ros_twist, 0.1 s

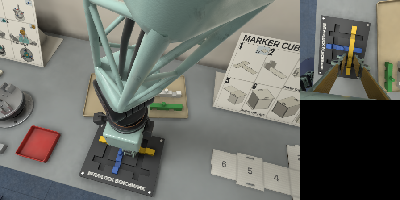R 652 304 62, 0 0 -100, 94 -34 0, 30. Base. Camera 469 284 688, 49 -8 -87, -10 -99 3

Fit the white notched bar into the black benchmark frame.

twist: {linear: {x: 0.087, y: -0.058, z: 0.120}, angular: {x: -0.01, y: -0.02, z: 0.08}}
gripper: {position: 0.030}
cmd_vel: {linear: {x: 0.000, y: 0.000}, angular: {z: 0.00}}
